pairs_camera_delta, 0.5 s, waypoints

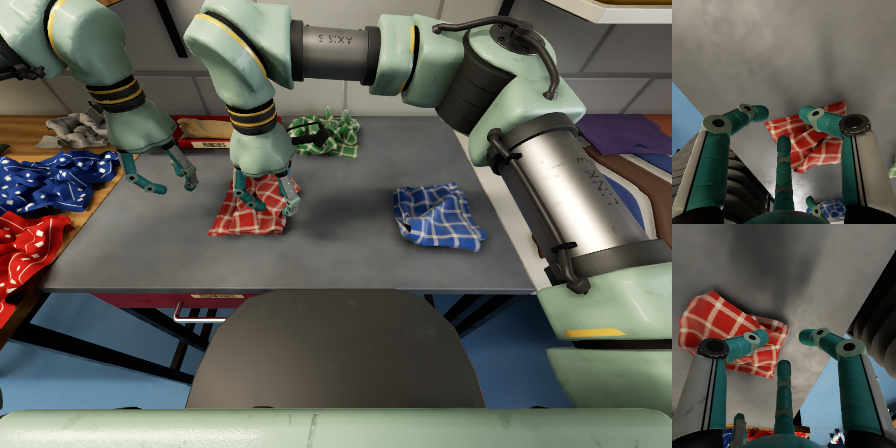R -107 -42 453, 0 62 78, -26 75 -60, 41, tips 0 -28 146, 24 14 147, -25 14 147. L -308 -84 481, 0 62 78, -15 -78 61, 41, tips 0 28 146, 25 -15 147, -24 -14 147. Base. Head 0 52. Camera 1203, 0 -62 -79

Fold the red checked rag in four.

R: position x=-76 y=+7 z=+40 rotation rx=+0.4 ry=-7.5 rz=-9.3 grip=-1 thumb thumb_x=+0 thumb_y=+0 thumb_z=+0 index index_x=+0 index_y=+0 index_z=+0 middle middle_x=+0 middle_y=+0 middle_z=+0 | L: position x=-40 y=+37 z=-20 rotation rx=-0.4 ry=-1.0 rz=-1.6 thumb thumb_x=+0 thumb_y=+0 thumb_z=+0 index index_x=+0 index_y=+0 index_z=+0 middle middle_x=+0 middle_y=+0 middle_z=+0 | base forward=+0 left=+0 turn_left=+0.0
